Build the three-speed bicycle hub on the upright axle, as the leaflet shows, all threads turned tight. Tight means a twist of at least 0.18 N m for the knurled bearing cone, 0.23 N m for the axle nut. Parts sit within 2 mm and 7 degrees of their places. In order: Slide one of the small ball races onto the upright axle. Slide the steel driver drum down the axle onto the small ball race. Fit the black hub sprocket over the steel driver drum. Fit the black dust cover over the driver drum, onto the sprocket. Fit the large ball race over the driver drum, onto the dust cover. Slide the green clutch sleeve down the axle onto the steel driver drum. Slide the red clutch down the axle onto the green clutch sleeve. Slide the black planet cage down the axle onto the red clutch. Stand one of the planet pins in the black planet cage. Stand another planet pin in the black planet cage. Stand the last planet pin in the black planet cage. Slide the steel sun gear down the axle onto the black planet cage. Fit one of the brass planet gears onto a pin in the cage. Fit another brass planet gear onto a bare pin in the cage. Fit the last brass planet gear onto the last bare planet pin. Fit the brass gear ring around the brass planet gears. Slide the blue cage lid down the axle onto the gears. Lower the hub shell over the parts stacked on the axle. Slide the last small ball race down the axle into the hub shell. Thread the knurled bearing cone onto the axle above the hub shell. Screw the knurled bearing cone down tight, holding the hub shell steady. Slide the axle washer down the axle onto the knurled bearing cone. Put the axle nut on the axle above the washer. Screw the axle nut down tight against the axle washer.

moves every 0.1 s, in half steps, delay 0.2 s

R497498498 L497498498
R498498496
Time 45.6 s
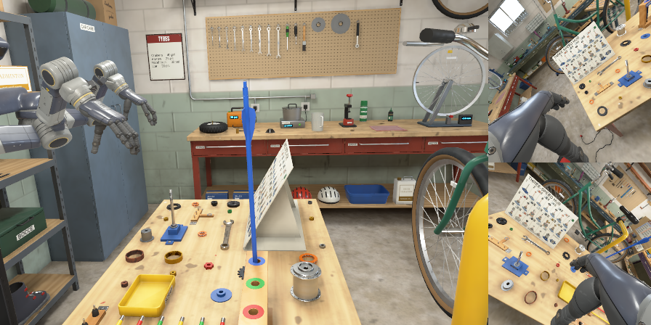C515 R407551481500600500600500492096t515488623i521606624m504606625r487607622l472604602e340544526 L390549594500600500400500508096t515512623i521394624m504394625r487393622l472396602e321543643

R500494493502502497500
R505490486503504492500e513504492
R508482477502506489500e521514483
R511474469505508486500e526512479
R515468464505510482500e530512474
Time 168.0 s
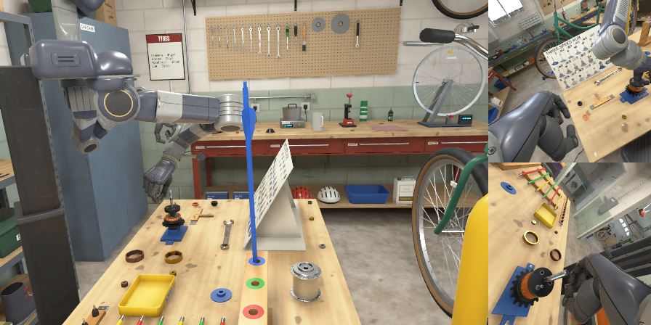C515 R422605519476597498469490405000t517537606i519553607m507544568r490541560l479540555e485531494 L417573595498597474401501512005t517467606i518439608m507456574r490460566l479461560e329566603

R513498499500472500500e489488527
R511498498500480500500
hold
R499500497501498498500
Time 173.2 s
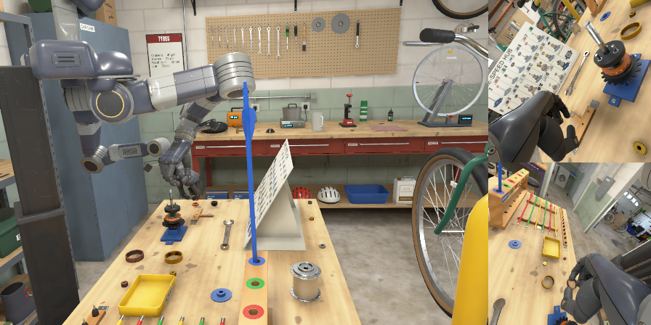C515 R451585492508599491443497418004t518533606i518561608m507544574r490540566l479539560e490504460 L446621553515598514416505554006t517468606i518438608m507456574r490460566l479461560e345584587

R572530440493526488500e485496437 L503508492
R570530443495524489500e485498444 L500502500501500498500
R561528449494520491500e488502461
R551524457496518492500
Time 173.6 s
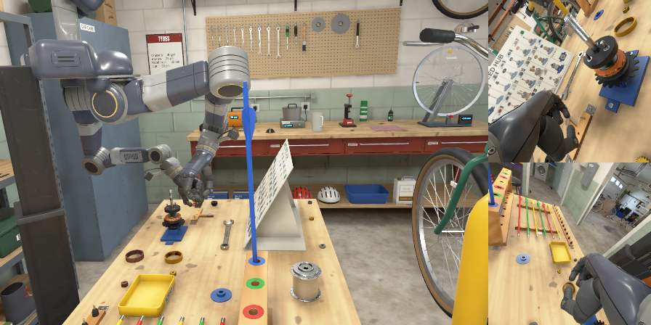C515 R467592478513598484427499431004t518533606i518561608m507544574r490540566l479539560e487503445 L447624550517597516418505557006t517468606i518438608m507456574r490460566l479461560e346585586

R535516470496514495500
R521510480498508496500
R508504491
hold
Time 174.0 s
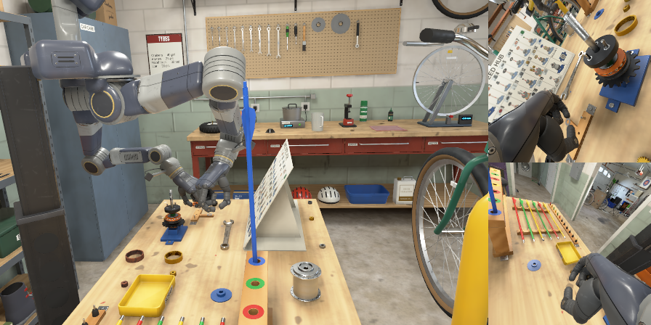C515 R476596471515597480421500439004t518533606i518561608m507544574r490540566l479539560e485504440 L447624550517597516418506556006t517468606i518438608m507456574r490460566l479461560e346585586

R497498501498500499500
hold
hold
hold
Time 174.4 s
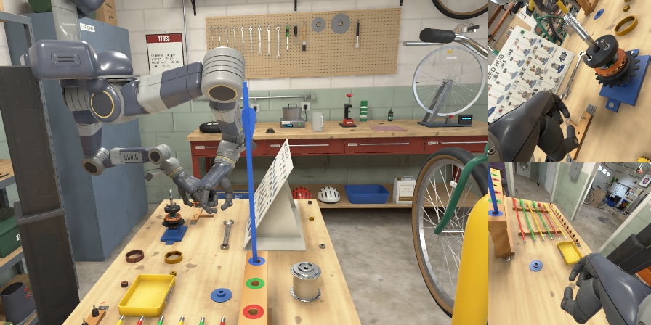C515 R477597470516597479420500440004t518533606i518561608m507544574r490540566l479539560e485504439 L447624550517597516418506556006t517468606i518438608m507456574r490460566l479461560e346585586

R496498502
L496498502
R496500502
hold
L497500501
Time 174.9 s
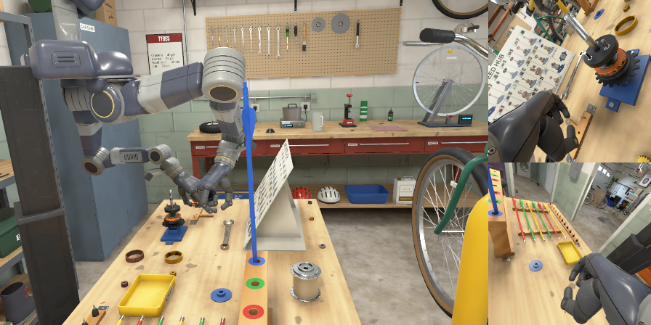C515 R477597471516597479420500440004t518533606i518561608m507544574r490540566l479539560e485504439 L447624550517597516418506556006t517468606i518438608m507456574r490460566l479461560e346585586

hold
L497502498
L498508492
L502516487
L502522482
